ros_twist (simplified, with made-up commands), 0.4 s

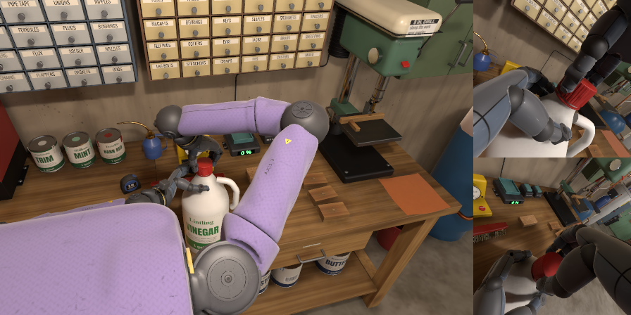R 433 -295 339, -4 4 -100, 41 -91 -5, 37, tips 16 13 106, 26 65 107, 7 65 107. L 431 -287 284, 0 -97 -26, -100 0 -1, 61, tips 17 -4 106, 26 -80 107, 7 -80 107. Camera -219 -194 918, 73 -22 -64, -26 -97 4

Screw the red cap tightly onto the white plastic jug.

right_twist: {linear: {x: -0.002, y: -0.003, z: -0.001}, angular: {x: -0.01, y: 0.01, z: -1.20}}
right_gripper: {position: 0.022}
right_thumb: {thumb_x: 0.000, thumb_y: 0.000, thumb_z: 0.000}
right_index: {index_x: 0.000, index_y: 0.000, index_z: 0.000}
right_middle: {middle_x: 0.000, middle_y: 0.000, middle_z: 0.000}
left_twist: {linear: {x: 0.000, y: 0.001, z: 0.000}, angular: {x: 0.00, y: 0.00, z: 0.00}}
left_gripper: {position: 0.046}
left_thumb: {thumb_x: 0.000, thumb_y: 0.000, thumb_z: 0.000}
left_index: {index_x: 0.000, index_y: 0.000, index_z: 0.000}
left_middle: {middle_x: 0.000, middle_y: 0.000, middle_z: 0.000}
